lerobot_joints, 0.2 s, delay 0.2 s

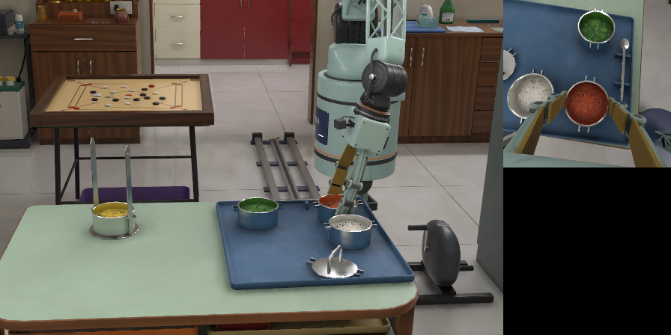R joints -74 48 111 -45 24 123, 327 680 59, 29 -4 -96, -13 -99 0, 103. Torso joints 163. Base. Camera 996 2350 785, -24 -91 -34, -97 25 1
{"j1.pos": -74.0, "j2.pos": 48.4, "j3.pos": 111.3, "j4.pos": -44.7, "j5.pos": 24.4, "j6.pos": 123.3, "grip.pos": 59, "t1.pos": 162.7, "forward.pos": 0.0, "left.pos": 0.0, "turn_left.pos": 0.0}

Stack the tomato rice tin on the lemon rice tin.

{"j1.pos": -72.3, "j2.pos": 43.1, "j3.pos": 110.5, "j4.pos": -36.2, "j5.pos": 28.7, "j6.pos": 113.6, "grip.pos": 53, "t1.pos": 163.0, "forward.pos": 0.0, "left.pos": 0.2, "turn_left.pos": 0.0}
